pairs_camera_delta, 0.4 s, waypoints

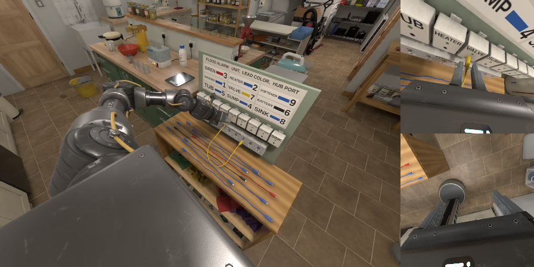R 510 305 129, 0 68 73, 67 54 -51, 110. L 139 -72 793, 68 15 72, 68 25 -69, 19. Base. Head 48 47. Camera 745, 0 -68 -73

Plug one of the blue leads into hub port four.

R: position x=-1 y=+0 z=-2 rotation rx=+0.0 ry=+0.0 rz=-0.1 | L: position x=-25 y=+11 z=-40 rotation rx=+4.9 ry=+7.2 rz=+12.5 | base forward=+0 left=+0 turn_left=+0.0 | head pan=-0.2 tilt=+0.0
